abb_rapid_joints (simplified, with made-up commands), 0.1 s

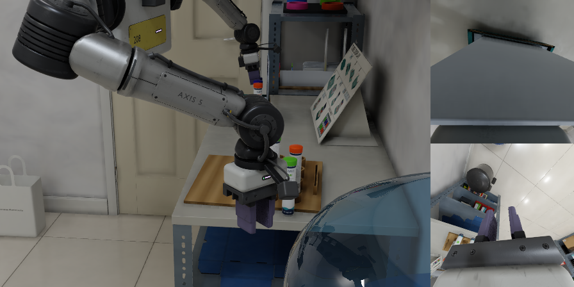R joints 96 68 -120 98 89 -65 66, 480 -450 1072, 1 0 -100, -58 -81 0, 26. L joints 67 107 -118 77 125 -36 -35, 149 781 1003, 19 1 -98, 26 -96 4, 39. Torso joints 521. Base. Camera 706 -1318 1528, -30 89 -34, 95 32 0
T_ROB_R: MoveAbsJ [96.2,67.7,-120.5,98.1,88.7,-64.9,65.6], v10, fine, tool0;
T_ROB_R: g_MoveTo 25.6;
T_ROB_L: MoveAbsJ [67.1,106.8,-118.1,77.1,125.2,-35.8,-35.2], v10, fine, tool0;
T_ROB_L: g_MoveTo 39.1;
Set_torso [521.5];
Set_base [0.0,0.0,0.0];

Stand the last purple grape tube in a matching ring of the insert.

T_ROB_L: MoveAbsJ [65.1,109.3,-113.3,79.3,122.4,-38.2,-33.0], v200, fine, tool0;
